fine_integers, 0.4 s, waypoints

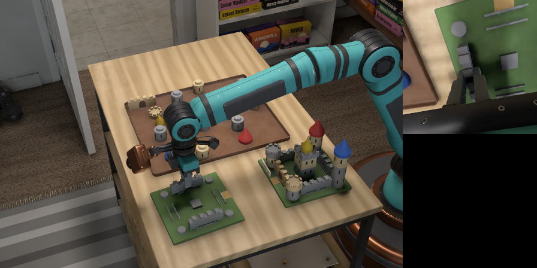R 888 31 44, 0 1 -100, -12 99 0, 13. Camera 1100 1084 1165, -18 -73 -66, -96 27 -4
88824,3086,4353,-1856,31346,79,1332

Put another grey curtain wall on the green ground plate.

88840,3122,3847,-1854,31297,-15,2998
